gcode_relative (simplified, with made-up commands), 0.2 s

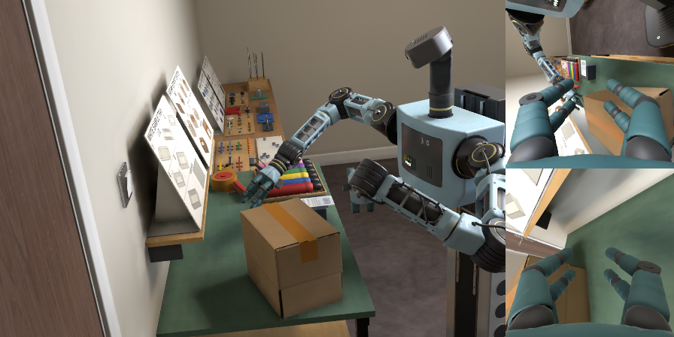R 541 -331 961, 83 33 -46, -10 -71 -70, 44, tips 18 -30 131, 19 30 131, -19 30 131, -19 -30 131. L 374 104 1118, -31 -79 -53, 18 50 -85, 43, tips 19 30 131, 19 -29 131, -19 -30 131, -19 30 131. Base. Camera 1029 1328 1756, -27 -89 -37, -94 33 -11

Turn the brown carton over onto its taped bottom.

T1 G91 G1 X2.5 Y15.6 Z0.5 A0.2 B-6.2 C5.2 S43.7
T2 G91 G1 X10.5 Y4.8 Z-15.6 A-2.0 B4.9 C2.1 S43.4
